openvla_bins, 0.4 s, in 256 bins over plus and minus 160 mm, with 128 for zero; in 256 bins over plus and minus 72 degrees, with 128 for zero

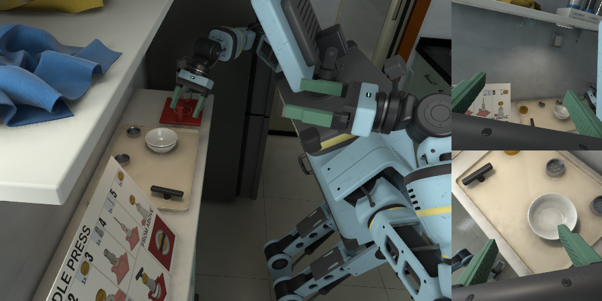R -137 -136 1210, -37 92 11, -83 -38 40, 85. L 129 -92 628, -93 -22 29, 36 -50 79, 110. Base. Camera 789, 7 -79 -61

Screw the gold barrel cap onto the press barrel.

128 128 128 128 128 128 196 128 128 128 128 128 128 255 132 166 149
